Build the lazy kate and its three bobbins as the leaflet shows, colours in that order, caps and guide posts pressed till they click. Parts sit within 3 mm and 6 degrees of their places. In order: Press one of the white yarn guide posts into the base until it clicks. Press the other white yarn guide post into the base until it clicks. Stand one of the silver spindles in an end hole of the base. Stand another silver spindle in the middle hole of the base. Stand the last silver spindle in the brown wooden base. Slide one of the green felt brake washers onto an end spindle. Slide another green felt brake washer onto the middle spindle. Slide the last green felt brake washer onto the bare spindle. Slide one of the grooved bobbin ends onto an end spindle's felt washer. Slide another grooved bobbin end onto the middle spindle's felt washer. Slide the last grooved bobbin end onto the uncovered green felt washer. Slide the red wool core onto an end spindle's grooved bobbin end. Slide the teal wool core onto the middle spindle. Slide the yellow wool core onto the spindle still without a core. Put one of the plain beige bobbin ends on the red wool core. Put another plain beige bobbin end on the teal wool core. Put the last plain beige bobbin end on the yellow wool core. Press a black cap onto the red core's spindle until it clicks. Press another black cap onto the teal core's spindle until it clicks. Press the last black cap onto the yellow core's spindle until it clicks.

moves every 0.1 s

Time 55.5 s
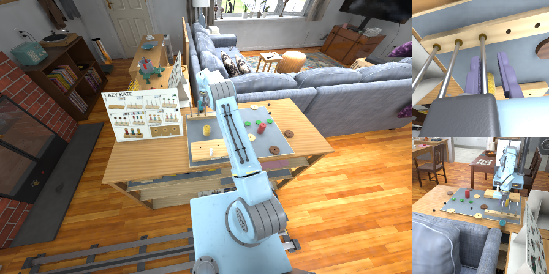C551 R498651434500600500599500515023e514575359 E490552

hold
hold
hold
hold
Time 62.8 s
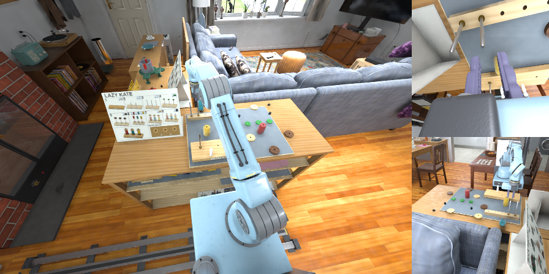C551 R486633430500600500599500515023e508568353 E490552

hold
hold
R500500500
R500502501
R499505504
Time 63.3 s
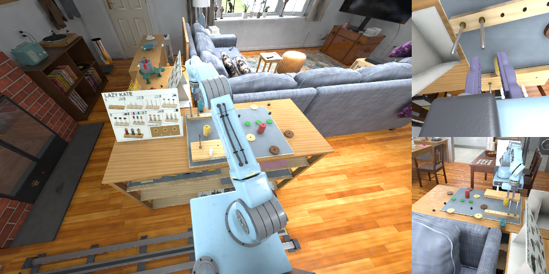C551 R485634431500600500599500515023e508569354 E490552

R499512506
R499523504
R499530502
R500530501
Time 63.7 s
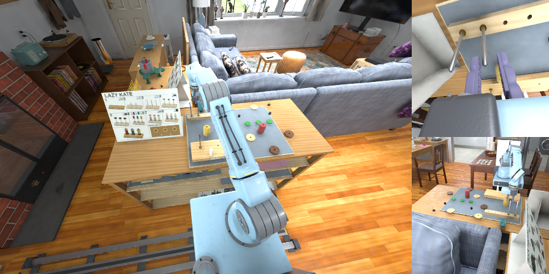C551 R485642432500600500599500515023e508574356 E490552

R501526500
R500519500
R500511500
R502505500
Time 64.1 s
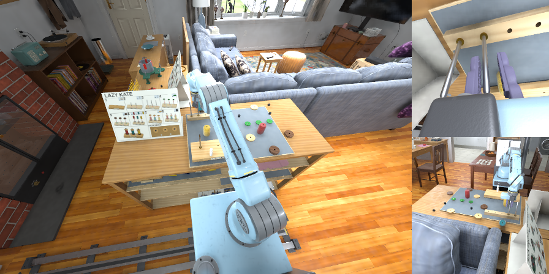C551 R485651432500600500599500515023e507577357 E490552

hold
hold
R500499500501500500477
hold
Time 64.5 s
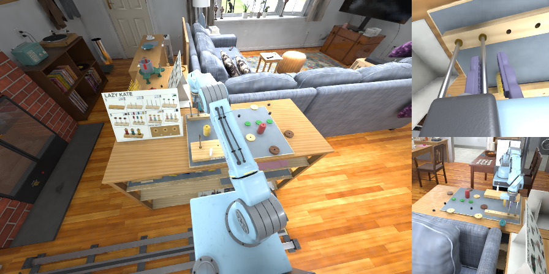C551 R486651433500600500599500515021e508577357 E490552

hold
hold
hold
R500496500
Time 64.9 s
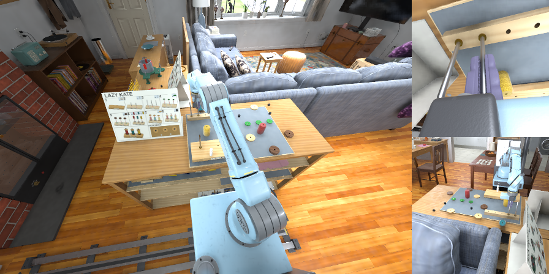C551 R486651433500600501599500515007e508576357 E490552

R500491500
R500480500
R501469498
R505462489
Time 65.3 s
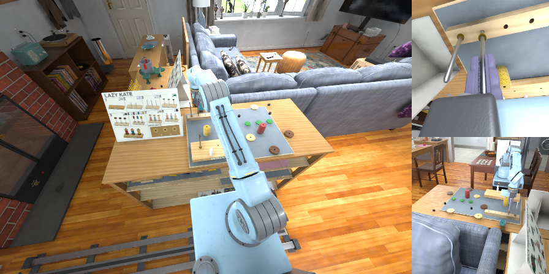C551 R486643432500600501599500515007e508573356 E490552

R511462477
R516469467499500500500
R519477460
R521485456
